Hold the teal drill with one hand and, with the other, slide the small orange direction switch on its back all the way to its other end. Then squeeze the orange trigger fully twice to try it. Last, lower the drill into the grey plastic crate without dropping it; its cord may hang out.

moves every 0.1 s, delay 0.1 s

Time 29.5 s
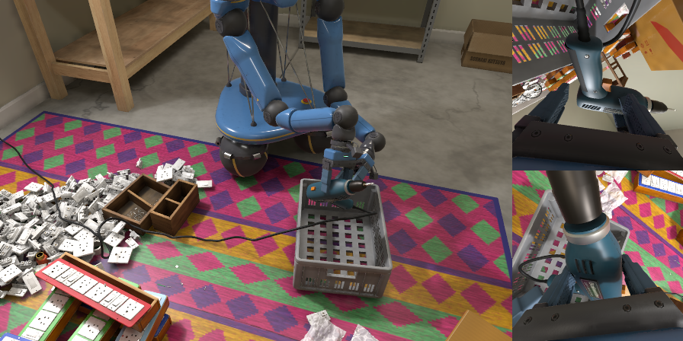C539 R562706477491589455414471459074e516685557 L574720499442524422548433443089e581702620

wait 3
L500501500
hold
hold
L495506495499499500500
L491511489
L487512484500499500500
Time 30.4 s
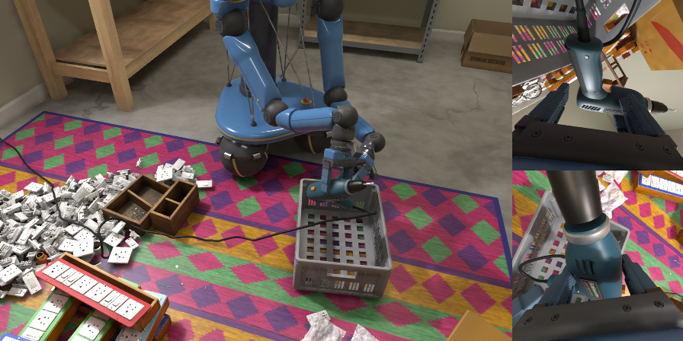C539 R562706477492589455414471459074e516685557 L574721498442523422549433444089e581702619

L486510481500499500500
L486508482
L489506485
L492504489
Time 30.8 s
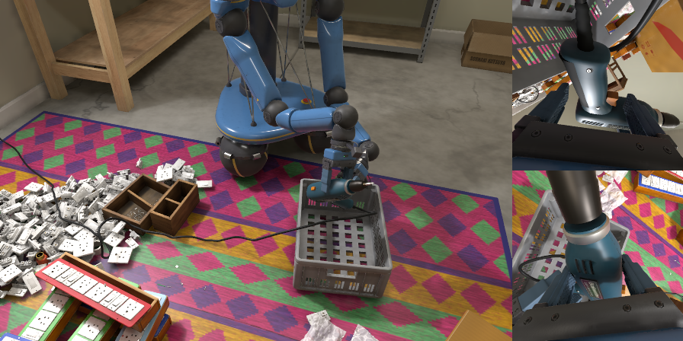C539 R562706477491589455414471459074e516685557 L568725491443523421549433445089e581699613

L494502492
hold
L499501499
L500501500500500500463
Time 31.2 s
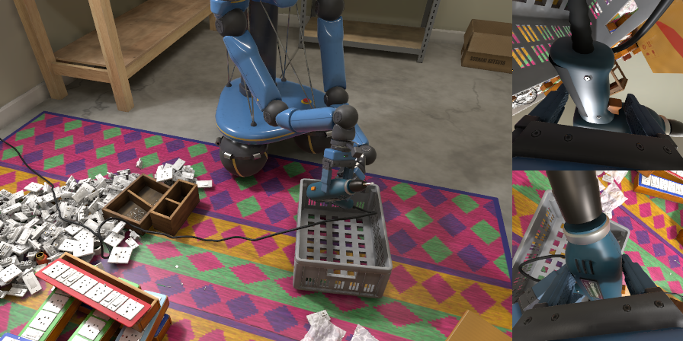C539 R562706477492589455414471459074e516685557 L565727487443523421549433445089e580697609

hold
hold
hold
hold
hold
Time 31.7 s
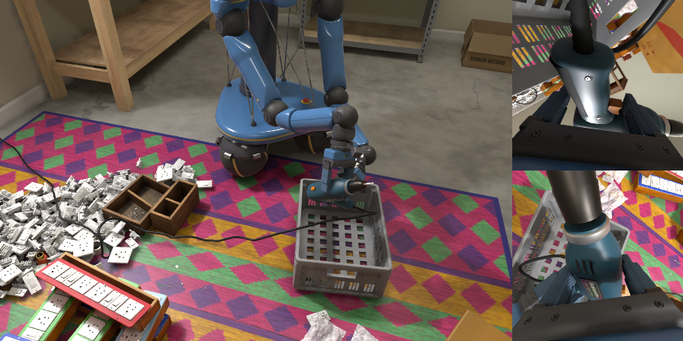C539 R562706477491589455414471459074e516685557 L565726487443523421549433445077e580697609

hold
R500498500500499500500
hold
hold
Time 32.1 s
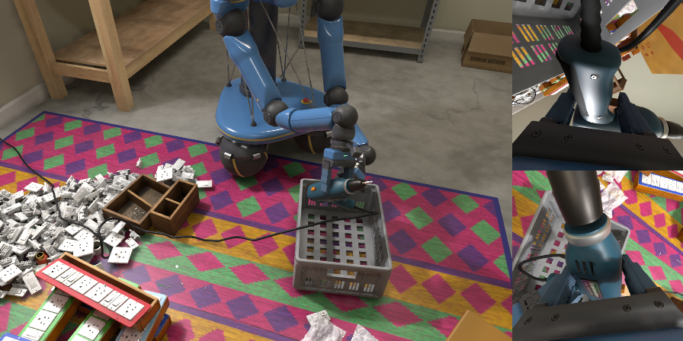C539 R562706477492589455413472460074e516685557 L565727487443522421550434445063e580697609

hold
hold
hold
hold
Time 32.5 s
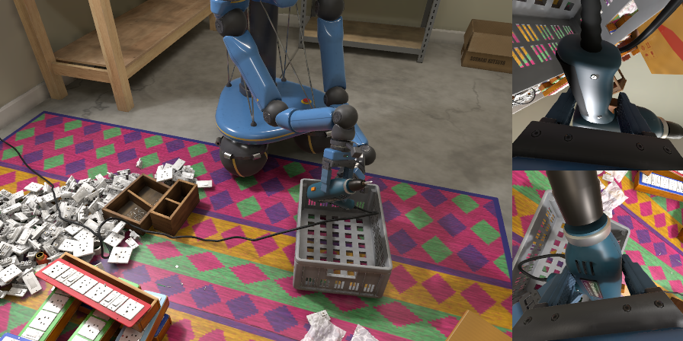C539 R562706477492589455413472460073e516685557 L565727487443522421551434445063e580697609

hold
hold
L500500500500501499525
hold
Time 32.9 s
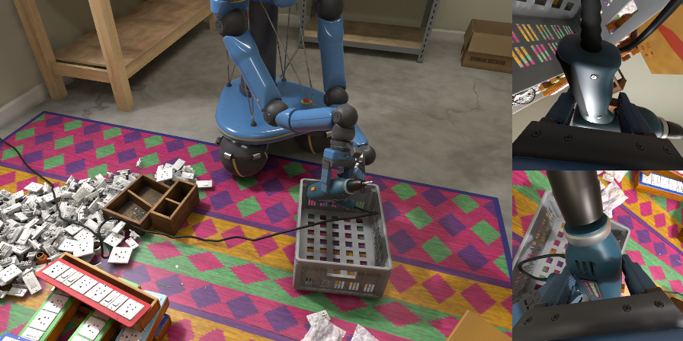C539 R562706477492589455413472460073e516685557 L565727487443522421551434445063e580697609

hold
hold
hold
hold
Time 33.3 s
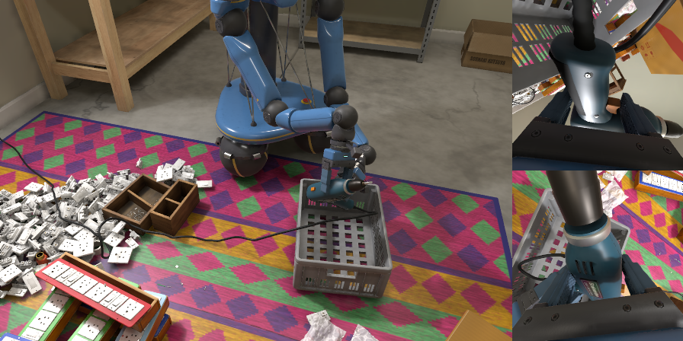C539 R562706477491589455414471459073e516685557 L565726487443523421551434445080e580697609

hold
hold
L500501499500500500462
hold
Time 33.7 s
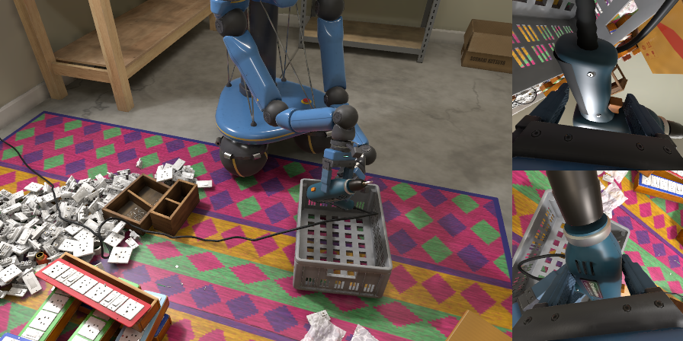C539 R562706477492589455414471459073e516685557 L565727487443523421550433445088e580697609

L499500500
hold
hold
hold
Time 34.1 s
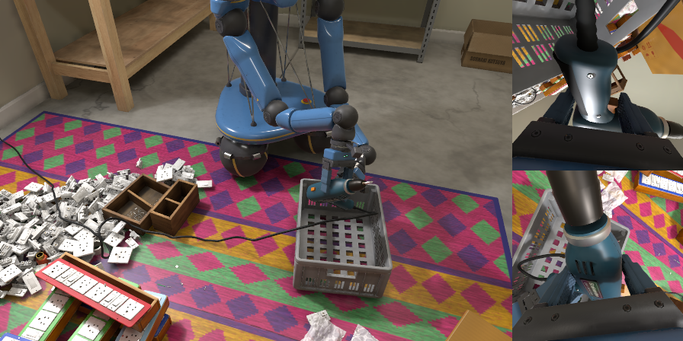C539 R562706477492589455413471459073e516685557 L565727487443523421550434445064e580697609

R501498500 L499501500499501499500
hold
L500500500
hold
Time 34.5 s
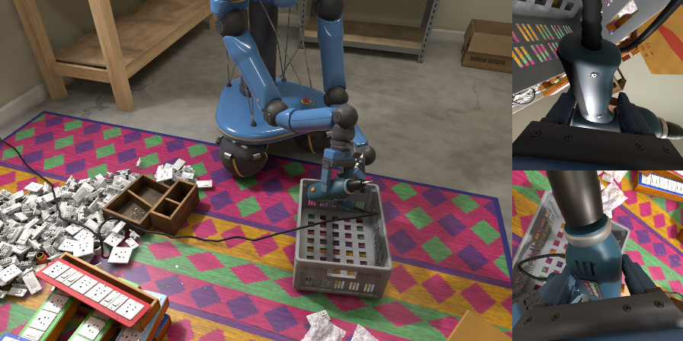C539 R562706477492589455413471460073e516685557 L565727487443522421551434445063e580697609

hold
hold
hold
hold
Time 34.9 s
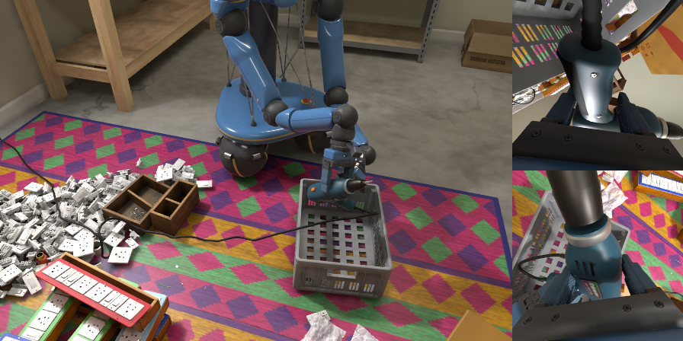C539 R562706477492589455413472460073e516685557 L566727487443523421551434445063e580697609

hold
hold
hold
hold
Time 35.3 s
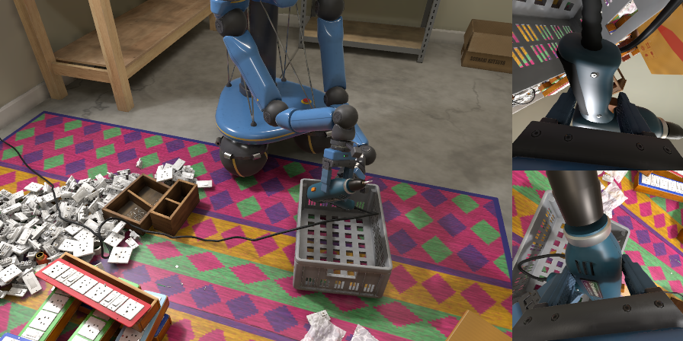C539 R562706477492589455413472460073e516685557 L566727487443523421551434445063e580697609

hold
hold
hold
hold
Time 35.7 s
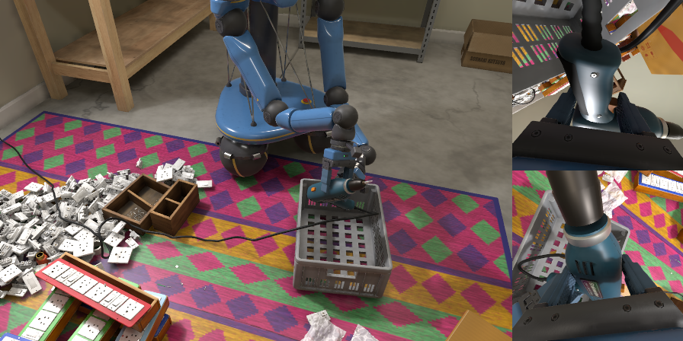C539 R562706477492589455413472460073e516685557 L566727487443523421551434445063e580697609

hold
hold
hold
hold
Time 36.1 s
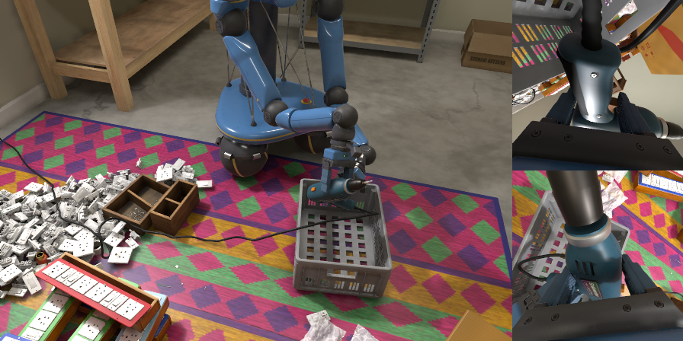C539 R562706477492589455413472460073e516685557 L566727487443523421551434445063e580697609

hold
hold
hold
hold
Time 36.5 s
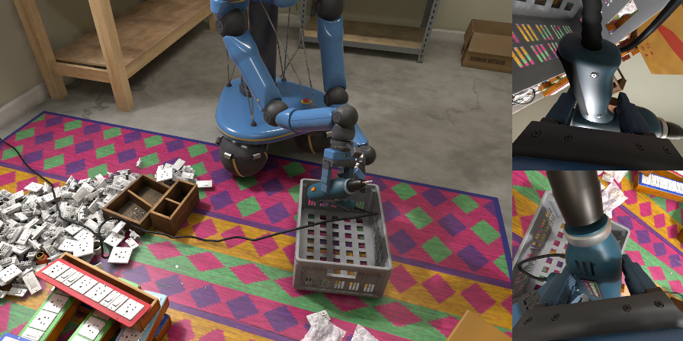C539 R562706477492589455413472460073e516685557 L566727487443523421551434445063e580697609

hold
hold
hold
hold
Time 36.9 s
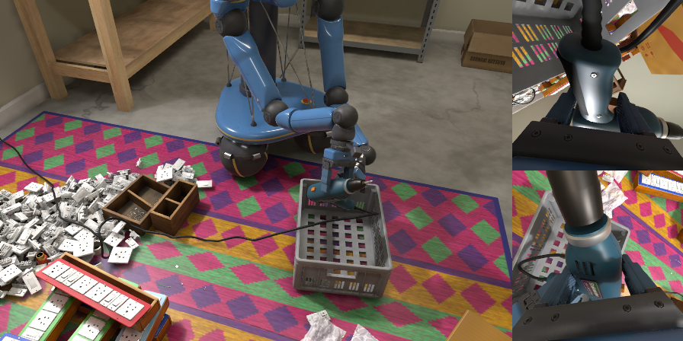C539 R562706477492589455413472460073e516685557 L566727487443522421551434445063e580697609

hold
hold
hold
hold
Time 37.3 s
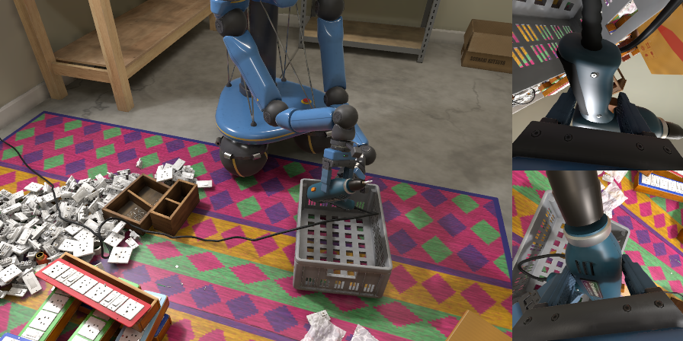C539 R562706477492589455413472460073e516685557 L566727487443522421551434445063e580697609

hold
hold
hold
hold
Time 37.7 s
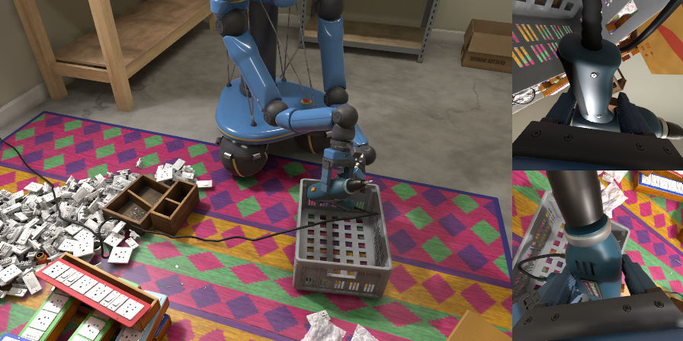C539 R562706477492589455413472460073e516685557 L566727487443522421551434445062e580697609

hold
hold
hold
hold
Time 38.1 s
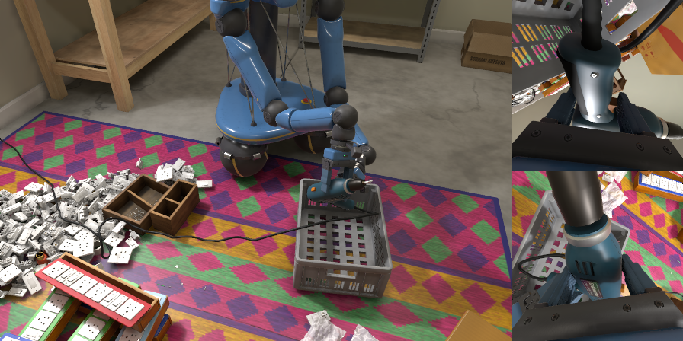C539 R562706477492589455413472460073e516685557 L566727487443522421551434445062e580697609

hold
hold
hold
hold
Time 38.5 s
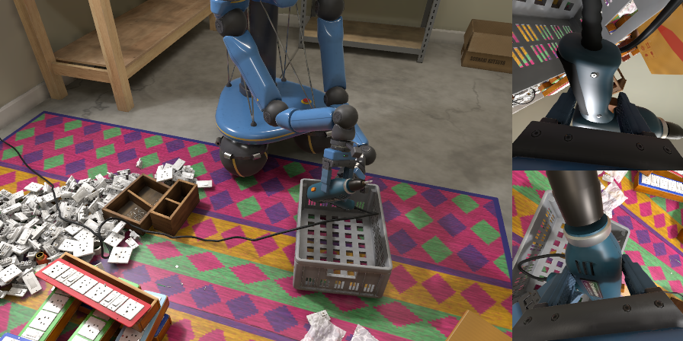C539 R562706477492589455413472460073e516685557 L566727487443522421551434445062e580697609

hold
hold
hold
hold
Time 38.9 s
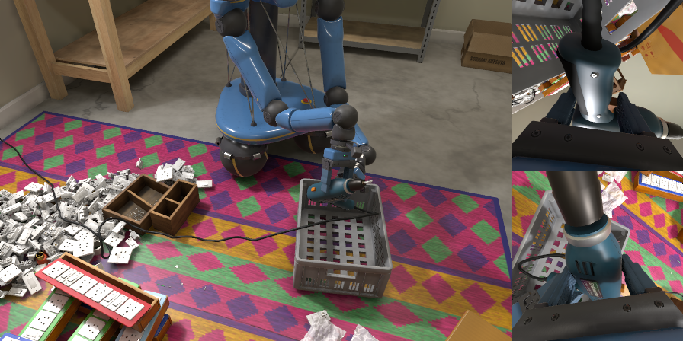C539 R562706477492589455413472460073e516685557 L566727487443522421551434445062e580697609

hold
hold
hold
L499500500499501499527
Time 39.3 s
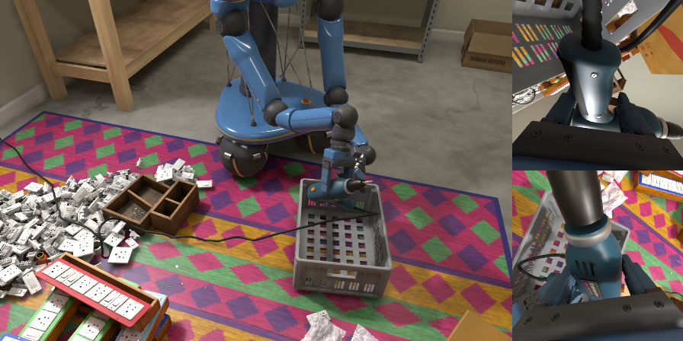C539 R562706477492589455413472460073e516685557 L566727487443522421551434445062e580697609

hold
hold
hold
hold
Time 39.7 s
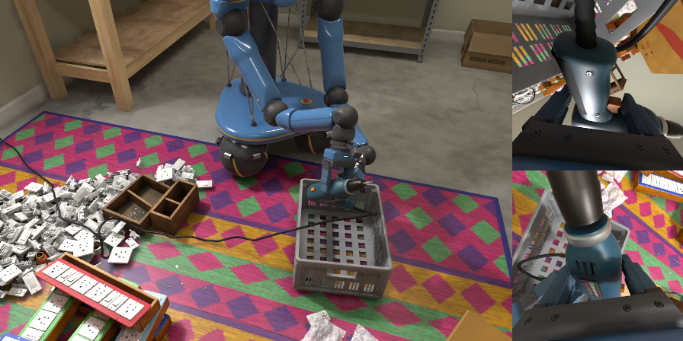C539 R562706477491589455414471459073e516685557 L565726487443522421550433445087e580697609

hold
hold
L504499504
L508497510
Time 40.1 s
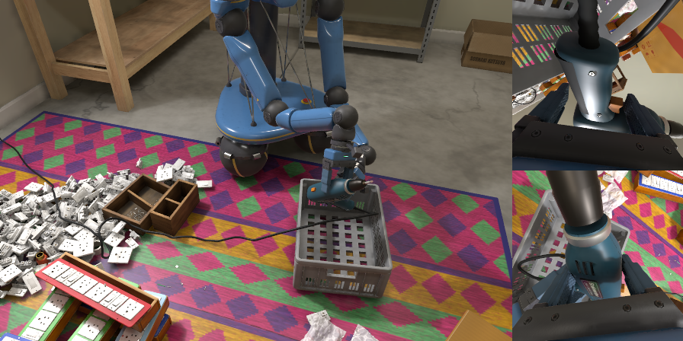C539 R562706477492589455414471459073e516685557 L565726487443522421550433445089e580697609

L515494517
L523491523
L531486527
L536482528
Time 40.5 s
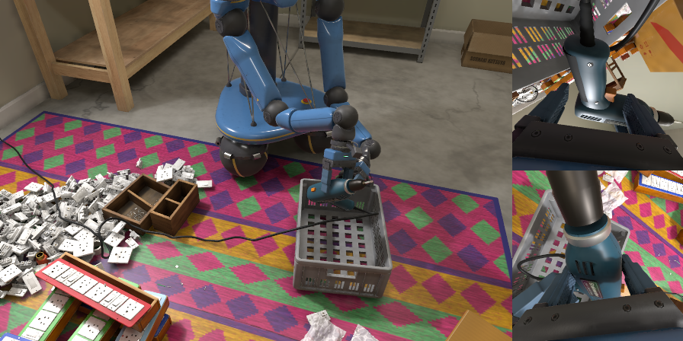C539 R562706477492589455414471459073e516685557 L572724495443522421550433445089e581700616

R501500503501500500500 L539479526
R501505508502499501500 L541478524
R501511512503499501500 L542477522
R502516515505500502500 L543476520
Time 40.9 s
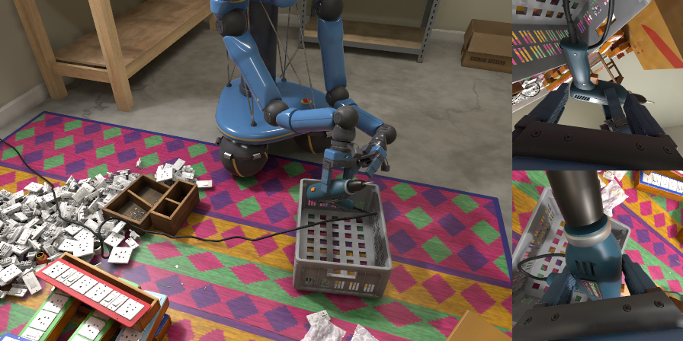C539 R562707478490589456414470458073e516685558 L589715507443522421550433445089e585703624

R504522518506500502500 L540477517
R506528520506500502500 L535480514
R507531520505500503500 L528483509
R507531517504501503500 L520488506
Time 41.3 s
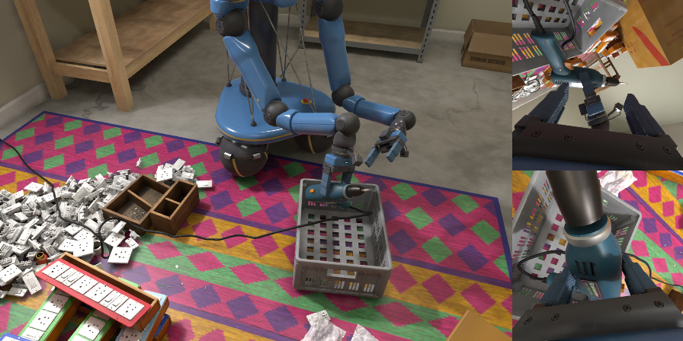C539 R563718486487592463416470456073e516687561 L606705515443522421550433445089e591702624

R507532515504501501500 L511494504
R506533513504500501500 L504498501
R505531509503500501500
R504526506502500500500
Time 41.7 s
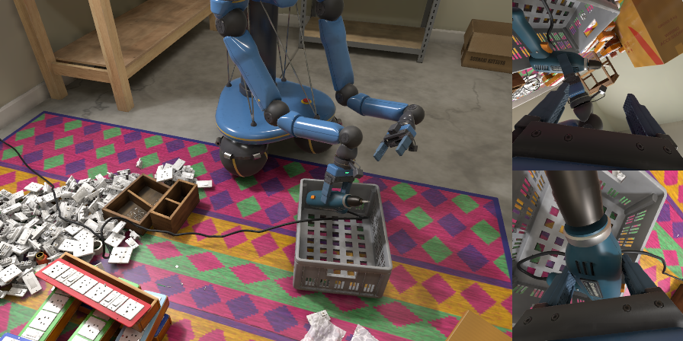C539 R566734492482593468416469455073e517688564 L612701517443522421550433445089e594701624

R502520503502500499500
R501517502
R500513499500501500500
R500510496499501500500
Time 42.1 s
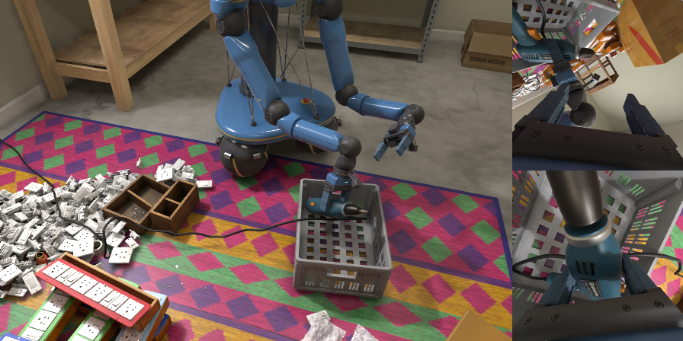C539 R567744494483594471416471454074e517688564 L612701517443522421550433445089e594701624

R500508494498500500500 L500501499
R500507494497500500500
R501506494
R501506495498501500500
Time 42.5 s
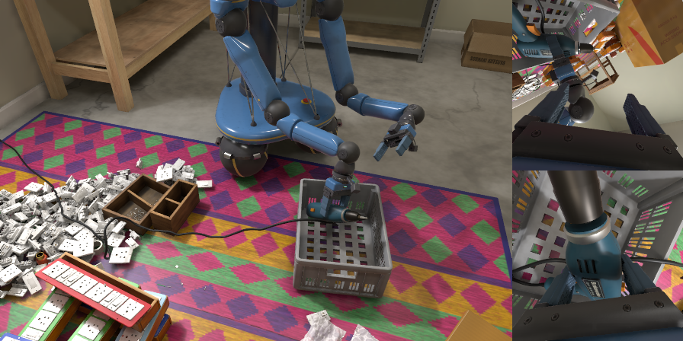C539 R567747491485594470415472455073e517688563 L612701517443522421550433445089e594701623

R500507497499501501500
R500501499 L500501500
hold
hold
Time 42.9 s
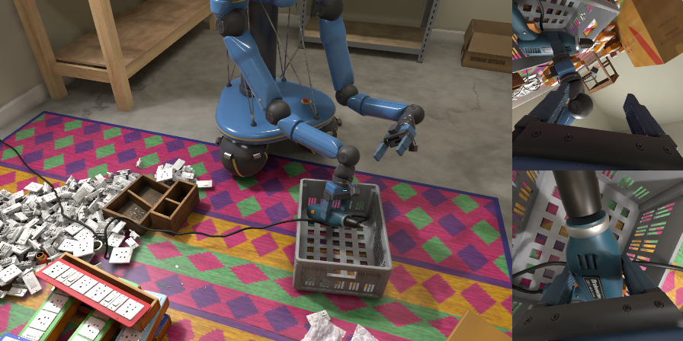C539 R567749489485594469414472457072e518687562 L612701517443522421550433445089e594701624

hold
hold
R499501499499500501500
R499504497498500500500
R499506495
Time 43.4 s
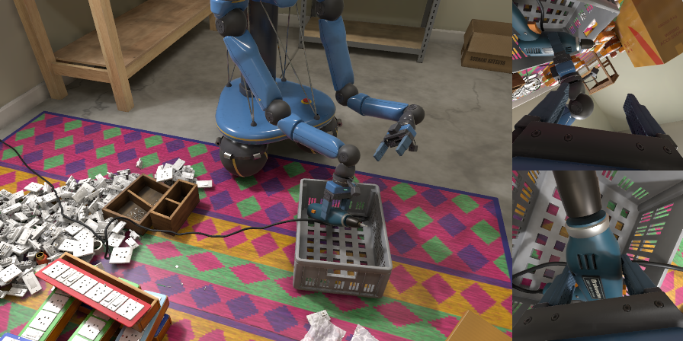C539 R567749489485594469414472457072e518687562 L612701517443522421550433445089e594701624

R499509493497500499500
R499510492497500498500
R498512492498500498500
R498512492498500498500
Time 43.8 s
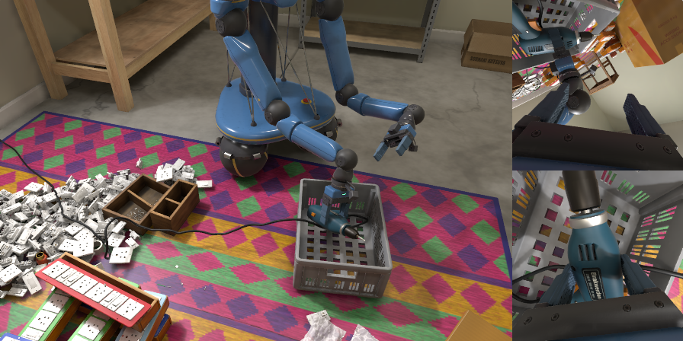C539 R567753486487593466413473459072e517687561 L612701517443522421550433445089e594701624

R497514493497500498500
R497515493497500498500
R496514493498500497500
R496514494498500497500
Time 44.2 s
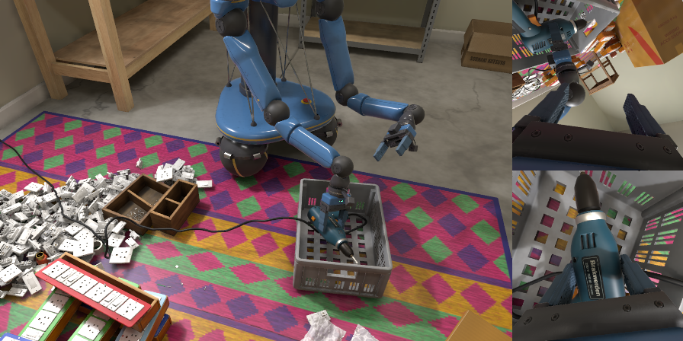C539 R566759483490592462412474461072e517686560 L612701517443522421550433445089e594701624

R496515495498500497500
R496515495499501497500
R496514496499501497500
R497512497498500497500
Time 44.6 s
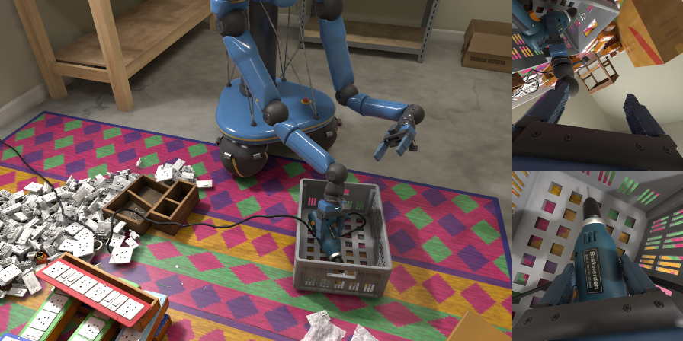C539 R564766480494591459410477462072e516686559 L612701517443522421550433445089e594701624

R497512498498500497500
R497512498499501497500
R497510498499502498500
R497509499
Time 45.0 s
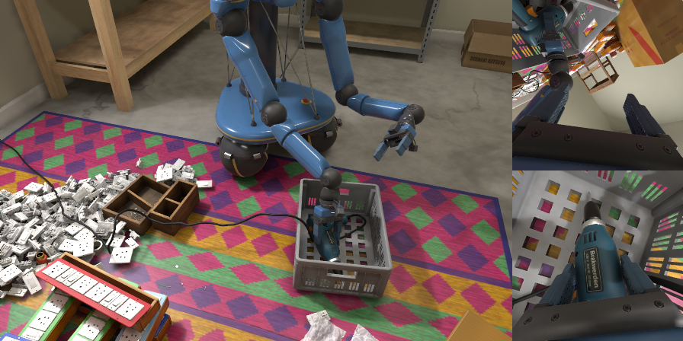C539 R563771479500591458409482462072e514687559 L612701517443522421550433445089e594701624

R497507499499502501500
R497505499
hold
hold
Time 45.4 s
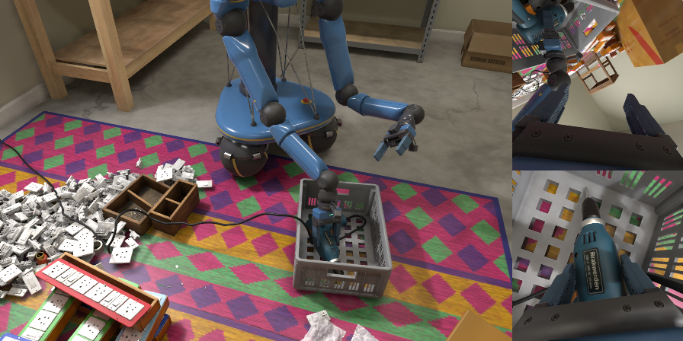C539 R562772479502591458409485463072e513687558 L612701517443522421550433445089e594701624

R498503499499501503504
hold
R498503499499501503507
R498504500500502503500
R497506499501502503510
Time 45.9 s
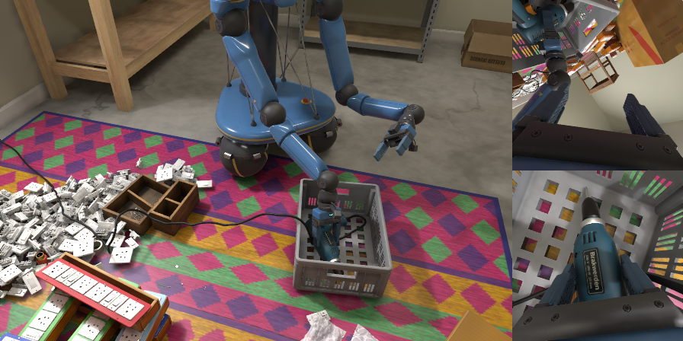C539 R562773479502591458408485463072e513687558 L612701517443522421550433445089e594701624

R499504499502501503500
R499503500
R500503500502501502500
R500503501503501501506
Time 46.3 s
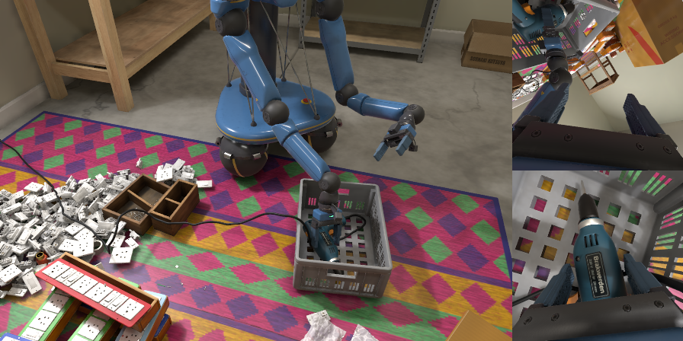C539 R562774479498591460408482464082e516684556 L612701517443522421550433445089e594701624

R500502500
R499502500501500501500
R500496501500500503500
R500488502500500504500
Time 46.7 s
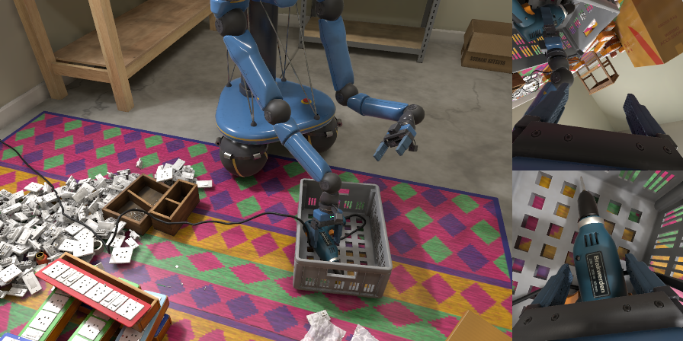C539 R562774479497592462408482464087e517682554 L612701517443522421550433445089e594701624

R500478504500500505500
R500469506500501507500
R500461510500501507500
R500455513501501507500
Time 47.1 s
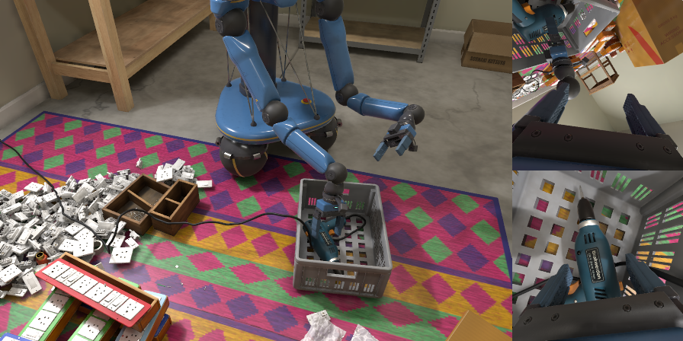C539 R562762481490592461410475464088e515687559 L612701517443522421550433445089e594701624

R500453516502501506500
R500453518502501505500
R499455519503502504500
R499456520504502503500
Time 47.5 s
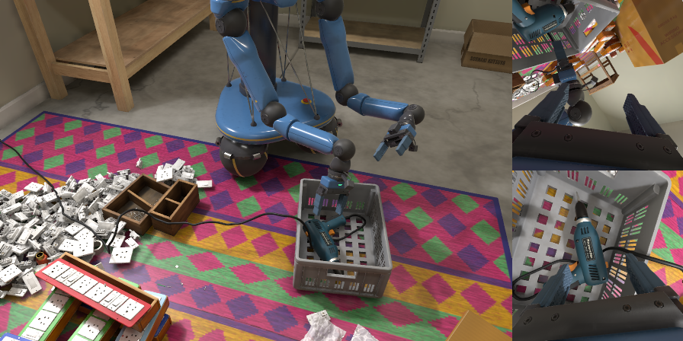C539 R561740489482591463412468465088e514691565 L612701517443522421550433445089e594701624

R498460518504501502500
R498466516504501501500
R499475513
R500483509502501500500
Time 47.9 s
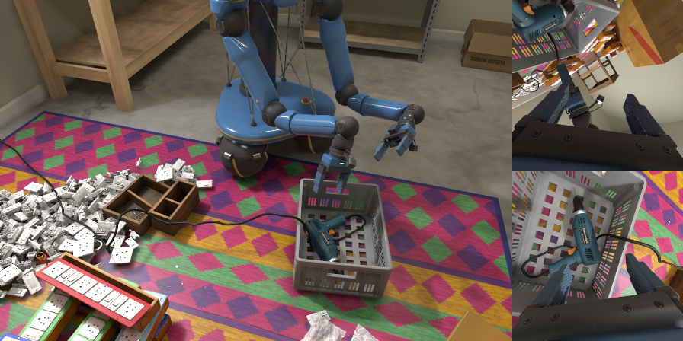C539 R560723497480593468412469465088e515691566 L612701517443522421550433445089e594701624

R500492505
hold
hold
hold
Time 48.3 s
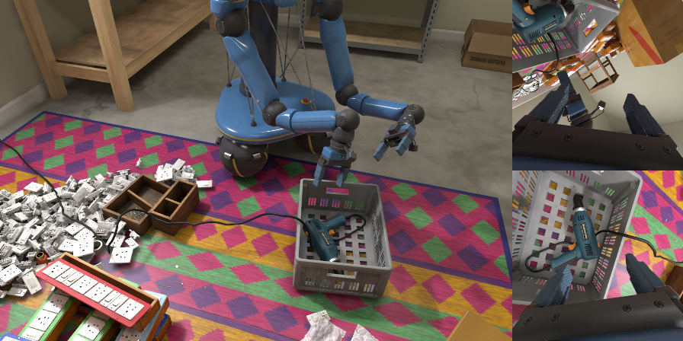C539 R560720499479593469412469465088e515691566 L612701517443522421550433445089e594701624

hold
hold
hold
R500502499
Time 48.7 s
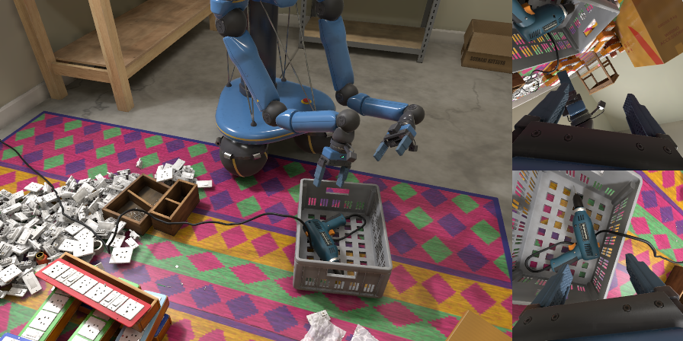C539 R560720499479593469412469465088e515691566 L612701517443522421550433445089e594701624

hold
hold
hold
hold
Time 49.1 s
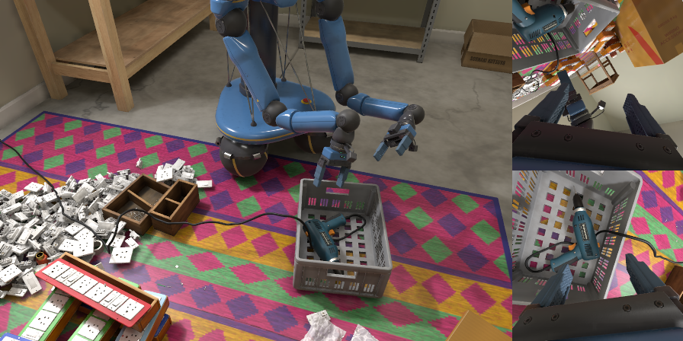C539 R560720499479593469412469465088e515691566 L612701517443522421550433445089e594701624

done
